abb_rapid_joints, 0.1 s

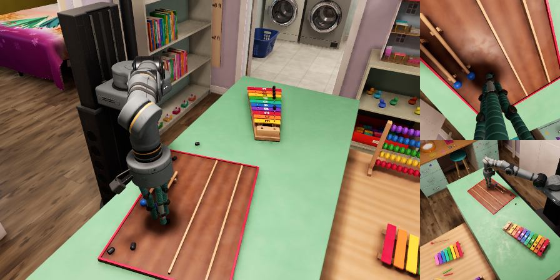R joints 21 33 69 19 -32 109 159, 529 -468 44, 7 1 -100, 93 37 7, 21. Torso joints 699. Base. Camera 877 -885 665, -36 73 -58, 89 46 2
MoveAbsJ [20.8,33.2,69.2,18.8,-31.6,109.5,159.0], vmax, fine, tool0;
g_MoveTo 21.1;
Set_torso [699.3];
Set_base [0.0,0.0,0.0];

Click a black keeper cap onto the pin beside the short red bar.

MoveAbsJ [17.3,37.6,70.7,18.7,-30.8,108.1,159.8], vmax, fine, tool0;
Set_base [0.0,-0.2,0.0];
